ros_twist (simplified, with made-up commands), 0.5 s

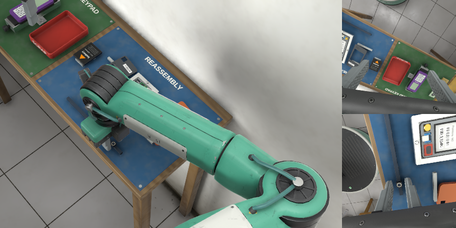R 465 -99 25, 0 0 -100, 96 -29 0, 22. L 532 176 232, 0 0 -100, 0 100 0, 110. Camera 122 -379 919, 46 19 -87, 48 -87 6

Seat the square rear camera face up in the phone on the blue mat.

right_twist: {linear: {x: 0.000, y: 0.001, z: -0.006}, angular: {x: 0.00, y: 0.00, z: 0.00}}
right_gripper: {position: 0.007}
left_twist: {linear: {x: 0.000, y: 0.000, z: 0.000}, angular: {x: 0.00, y: 0.00, z: 0.00}}
left_gripper: {position: 0.110}
